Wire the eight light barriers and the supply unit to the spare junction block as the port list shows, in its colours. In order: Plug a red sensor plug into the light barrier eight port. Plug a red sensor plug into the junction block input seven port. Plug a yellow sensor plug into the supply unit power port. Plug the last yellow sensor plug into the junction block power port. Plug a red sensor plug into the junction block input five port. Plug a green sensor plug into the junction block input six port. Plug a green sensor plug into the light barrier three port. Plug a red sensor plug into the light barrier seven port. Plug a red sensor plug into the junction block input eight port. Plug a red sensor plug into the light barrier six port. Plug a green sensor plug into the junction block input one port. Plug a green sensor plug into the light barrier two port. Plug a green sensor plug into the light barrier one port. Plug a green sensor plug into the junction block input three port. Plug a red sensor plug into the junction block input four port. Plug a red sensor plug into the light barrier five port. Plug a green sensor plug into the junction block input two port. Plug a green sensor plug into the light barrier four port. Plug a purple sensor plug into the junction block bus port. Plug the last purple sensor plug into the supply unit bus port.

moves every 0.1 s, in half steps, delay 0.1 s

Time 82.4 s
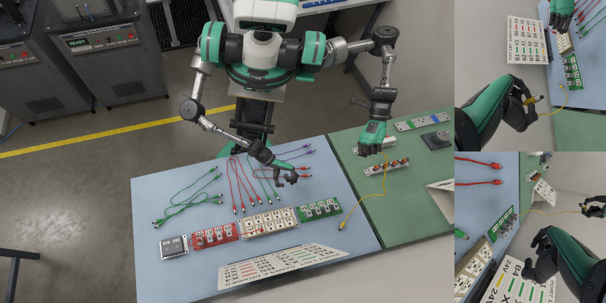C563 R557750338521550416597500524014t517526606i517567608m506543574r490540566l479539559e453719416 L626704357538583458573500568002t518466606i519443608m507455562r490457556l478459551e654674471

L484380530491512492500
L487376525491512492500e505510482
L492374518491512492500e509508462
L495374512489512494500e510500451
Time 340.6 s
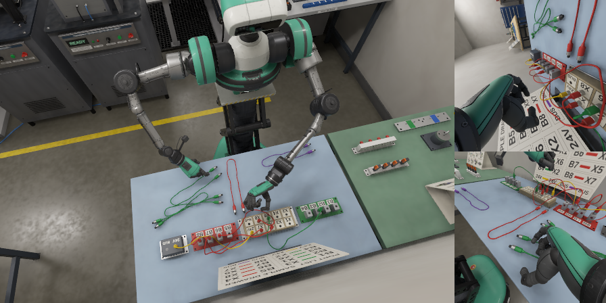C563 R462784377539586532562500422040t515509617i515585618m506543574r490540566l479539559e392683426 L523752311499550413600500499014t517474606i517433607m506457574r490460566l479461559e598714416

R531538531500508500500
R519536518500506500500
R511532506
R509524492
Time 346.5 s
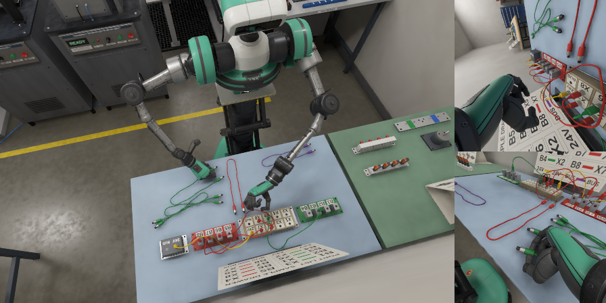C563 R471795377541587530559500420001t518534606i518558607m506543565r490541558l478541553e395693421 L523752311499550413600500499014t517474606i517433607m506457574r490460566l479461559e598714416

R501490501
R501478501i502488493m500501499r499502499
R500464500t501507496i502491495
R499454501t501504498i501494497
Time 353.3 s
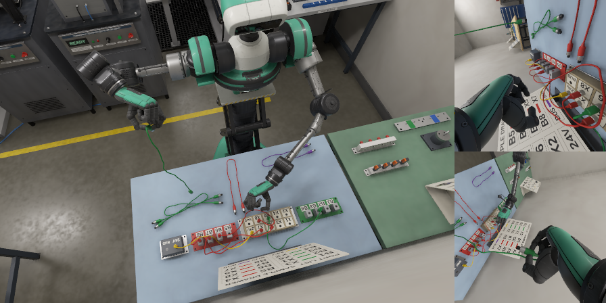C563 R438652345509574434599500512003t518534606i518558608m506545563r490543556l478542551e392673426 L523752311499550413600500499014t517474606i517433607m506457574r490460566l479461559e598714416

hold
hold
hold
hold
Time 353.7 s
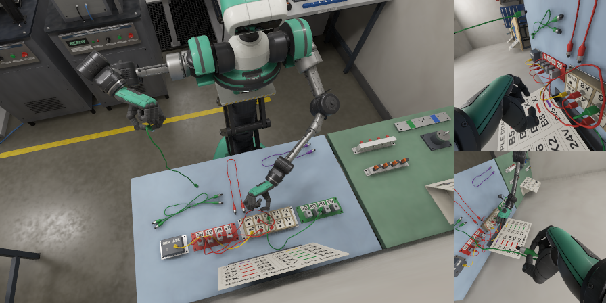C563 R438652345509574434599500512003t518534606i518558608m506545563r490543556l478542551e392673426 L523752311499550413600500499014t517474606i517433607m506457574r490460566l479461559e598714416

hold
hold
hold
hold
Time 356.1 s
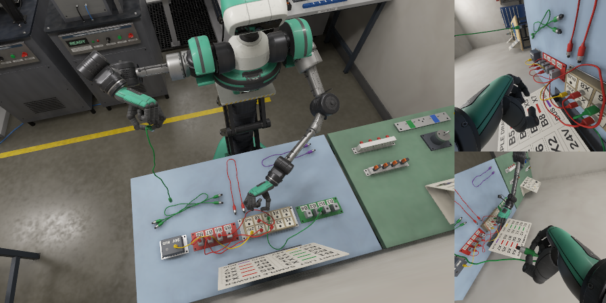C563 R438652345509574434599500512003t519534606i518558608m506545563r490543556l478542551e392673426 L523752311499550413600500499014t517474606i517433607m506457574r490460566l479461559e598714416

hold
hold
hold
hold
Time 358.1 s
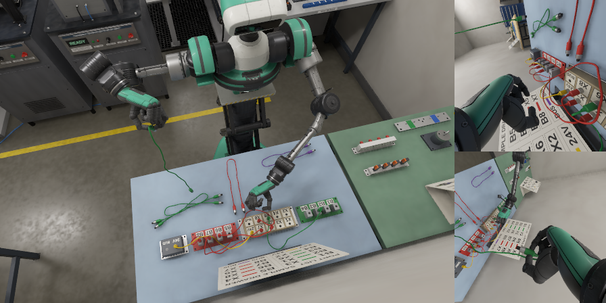C563 R442652345509574434599500512003t518533606i518558608m506545563r490543556l478542551e393674424 L527751311500549413600499500014t517474606i517433607m506457574r490460566l479461559e602714419

R621516512494498500500 L605488524487490501500
R632516513494498500500t501506498i502493496 L620486527484490501500
R640516512493496498500t500505498i501494496 L627492528483488499500
R640518512493496498500t500506497i501493496 L629494527485488498500
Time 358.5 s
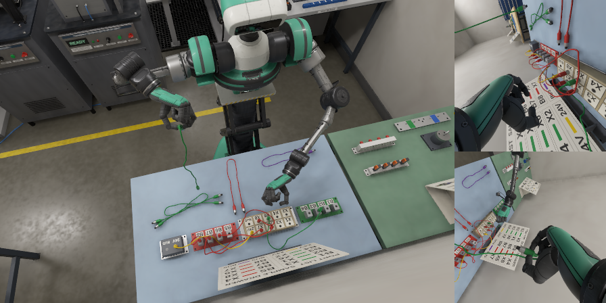C563 R467656348509572431599501514003t519533607i519558607m506545563r490543556l478542551e397678414 L549748317506540408600500507014t517474606i517433607m506457574r490460566l479461559e617715432

R638518513493498498500t501507496i501491495 L627496528485488498500
R637518512493498498500t501509496 L627494528482488498500
R638518513493498498500t501510495i502489494 L627496528483488496500
R637518515493496498500t501511495 L626496527485488498500
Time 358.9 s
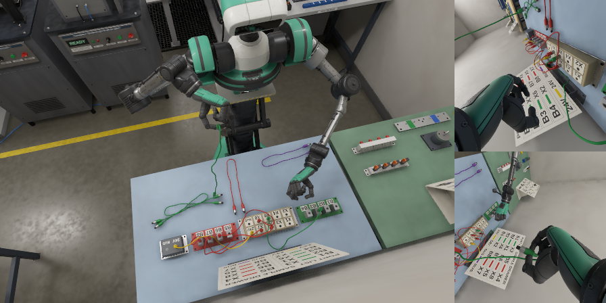C563 R496660350511568428599500515003t519533606i518558607m506545563r490543556l478542551e411681395 L576746323515528405599500516014t517474606i517433607m506457574r490460566l479461559e629711446

R632522513493496498500t501512494i503488493e580498434 L613498525486490496500
R623532511493498498500e574496447 L597500521487492498500
R599550503493498498500 L569498514490494498500
R573570494495498497500 L543498509e511484512
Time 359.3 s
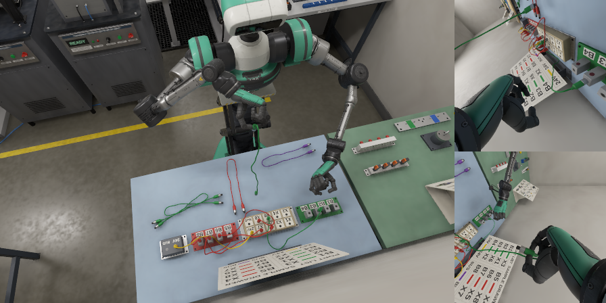C563 R523665353512565425599501517002t519534606i519557607m506545563r490543556l478542551e426681384 L598746327522519404597500522014t517474606i517433607m506457574r490460566l479461559e635705454

R549592480495498497500 L520500504499498499500e504490504
R536606465493498498500 Le501496501
R534608448493498498500
R538606437493498498500
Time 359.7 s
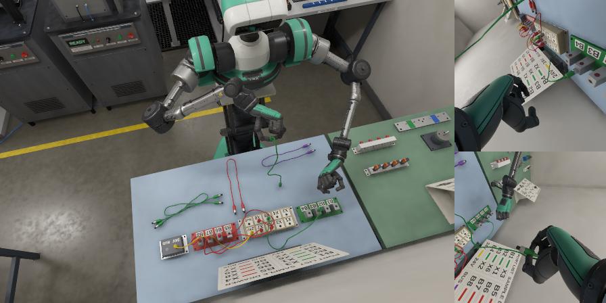C563 R533684348514561422598500518002t519534606i519557607m506545563r490543556l478542551e429691383 L602745328523518404597500524014t517474606i517433607m506457574r490460566l479461559e636704454

R542602430493498498500
R545600427494498500500
R547600426494498500500
R546600429493498498500
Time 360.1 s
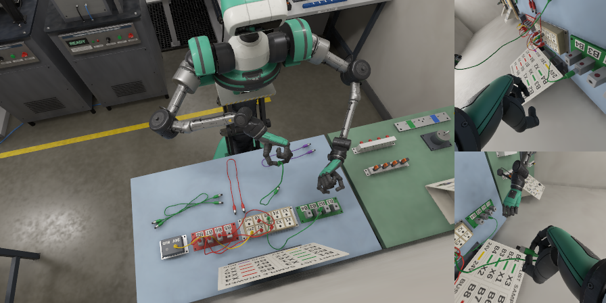C563 R543704334516558420598500520002t519534606i519557607m506545563r490543556l478542551e435700383 L602746328523518404597500524014t517474606i517433607m506457574r490460566l479461559e636704454

R545604433493498498500
R543606437493498498500
R541610444493498498500
R538614450494498500500
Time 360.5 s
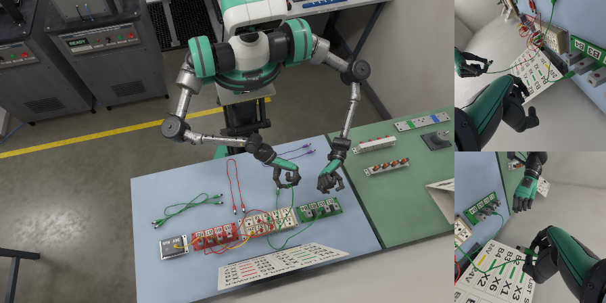C563 R553725321518555418598499521002t519534606i519557607m506545563r490543556l478542551e445709383 L602746328523518404597500524014t517474606i517433607m506457574r490460566l479461559e636704454

R532620455494498500500
R525620456493498498500
R519626459493498498500
R512624460493500498500
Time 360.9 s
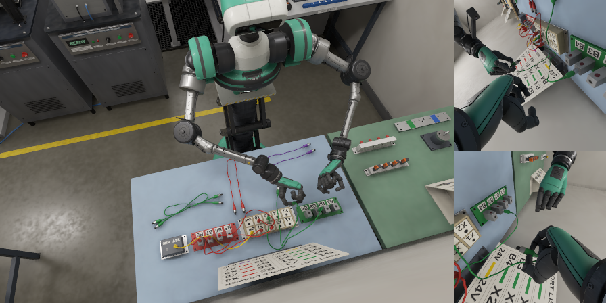C563 R561748312520551416597499523002t519534606i519557607m506545563r490543556l478542551e455717385 L602746328523518404597500524014t517474606i517433607m506457574r490460566l479461559e636704454

R506616462494500500500
R502602469494500500500
R499572474
R497550484497500500500
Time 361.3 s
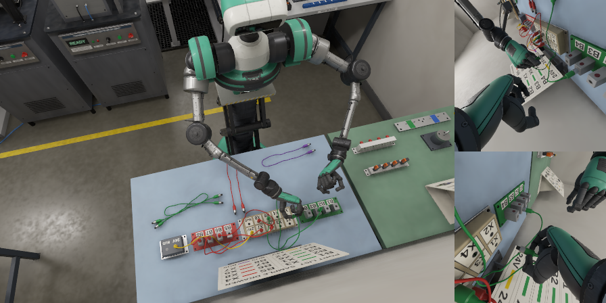C563 R564770306521548415597499524002t519534606i519557607m506545563r490543556l478542551e466719386 L602746328523518404597500524014t517474606i517433607m506457574r490460566l479461559e636704454

R496524490
Rt500508497i501492496
R496500498t500504498i501495498
hold
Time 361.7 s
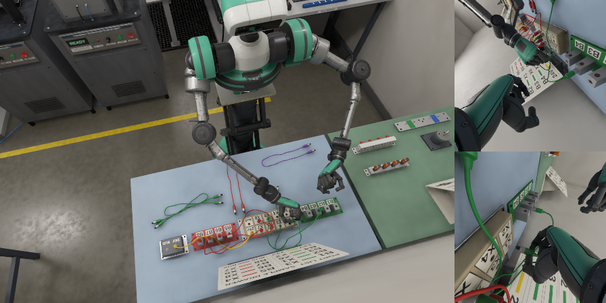C563 R564774304522547414597499524003t519534606i518558607m506545563r490543556l478542551e468719386 L602746328523518404597500524014t517474606i517433607m506457574r490460566l479461559e636704454

L499498501
Ri501494497 L488498505
L475500511
L452500521
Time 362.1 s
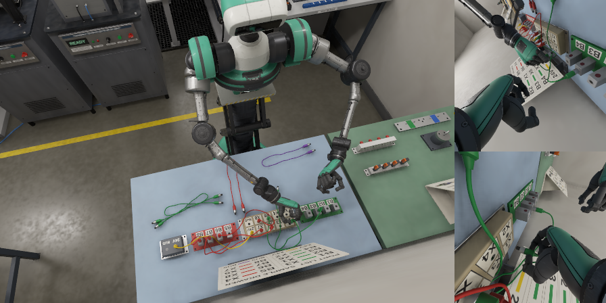C563 R563774304521547414597499524003t519533606i518558608m506545563r490543556l478542551e468719386 L601745329523518404597500524014t517474606i517433607m506457574r490460566l479461559e635706456

L432500529
L420500534
L420500537
L424498538
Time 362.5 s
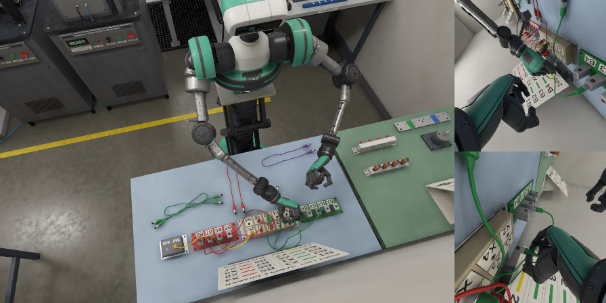C563 R563774304521547414597500524003t519533606i518558608m506545563r490543556l478542551e468719386 L586746335522518404597500523014t517474606i517433607m506457574r490460566l479461559e626725464

L426498537
L433498530499496501500
L451500523
L469500514
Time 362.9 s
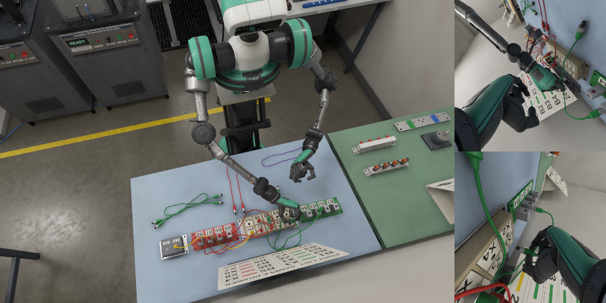C563 R563774304521547414597500524003t519533606i518558608m506545563r490543556l478542551e468719386 L572745342524518404597500524014t517474606i517433607m506457574r490460566l479461559e612739472

L486500505
hold
L500500500
hold
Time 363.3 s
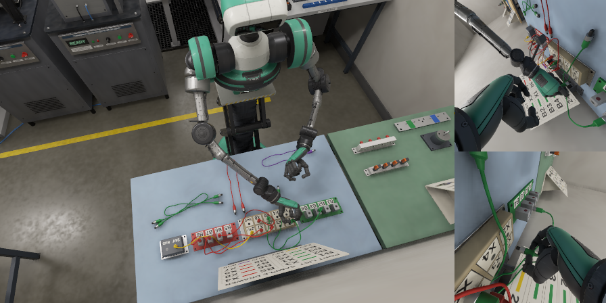C563 R563774304521547414597500524003t519533606i518558608m506545563r490543556l478542551e468719386 L569746343524517404597500524014t517474606i517433607m506457574r490460566l479461559e610740472

hold
R499506499
R499512499
R499516499
R500516500
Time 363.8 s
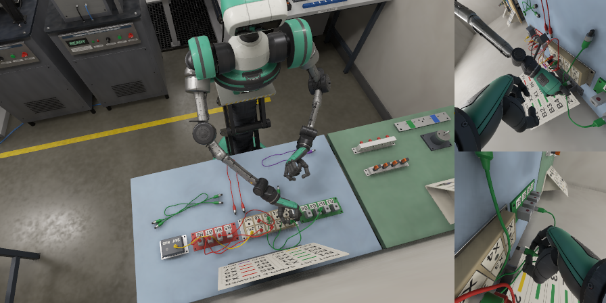C563 R563777304521547414597499524003t519533606i518558608m506545563r490543556l478542551e469719386 L569745343524517404597500524014t517474606i517433607m506457574r490460566l479461559e610740472

R500514500
R500510500
R500508500
R500510503
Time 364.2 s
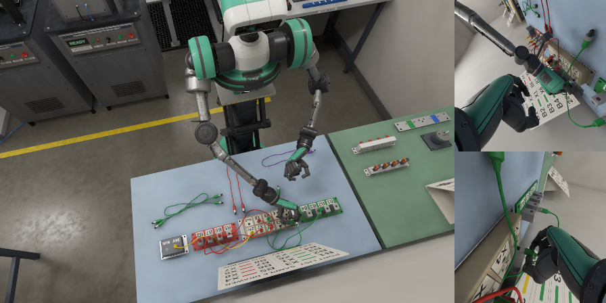C563 R563779304521547414597499524003t518533606i518558608m506545563r490543556l478542551e471719387 L569745343524517404597500524014t517474606i517433607m506457574r490460566l479461559e610740472

R500512503
R498514504t501505498
R499512501t501506497i501492495
Rt502508497i502491495
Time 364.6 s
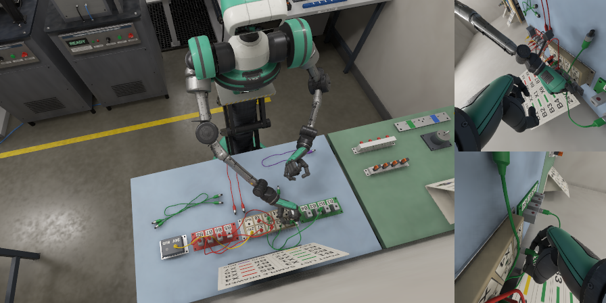C563 R563780304522547414597499524003t518534606i518558607m506545563r490543556l478542551e471720387 L569745343524517404597500524014t517474606i517433607m506457574r490460566l479461559e610740472

Rt502509496i502490494
Rt502510495i502489494
Rt503514493i503486492
R499502499t503519490i504481488
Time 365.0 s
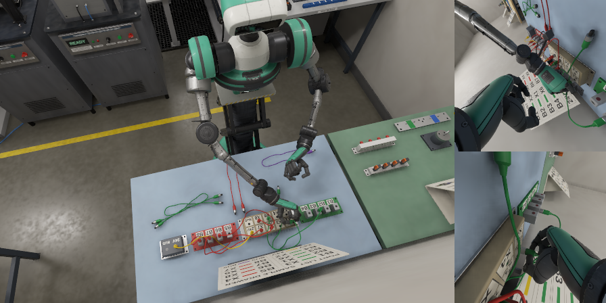C563 R563780304522547414597499524002t517534605i518558607m506545563r490543556l478542551e471720387 L569745343524517404597500524014t517474606i517433607m506457574r490460566l479461559e610740472

R499498499t504519489
R500498497t504520489i505480487
R500502497t503519490i504481488
R499506499t502515493i503485492m500500499l500501499
